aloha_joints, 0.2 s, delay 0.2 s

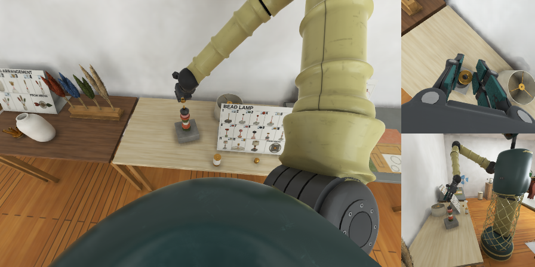R joints 129 38 22 121 47 39 108, 738 -283 319, 56 -5 -83, -9 -100 0, 29. Torso joints 820. Base. Head -30 55. Camera 112 -37 918, 50 -29 -82, -50 -87 0
[2.256, 0.659, 0.378, 2.118, 0.821, 0.679, 1.878, 0.26, 0.820, 0.000, 0.000, 0.000, -0.523, 0.958]

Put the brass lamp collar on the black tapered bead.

[2.246, 0.702, 0.383, 2.201, 0.745, 0.743, 1.926, 0.19, 0.820, 0.000, 0.000, 0.001, -0.520, 0.957]
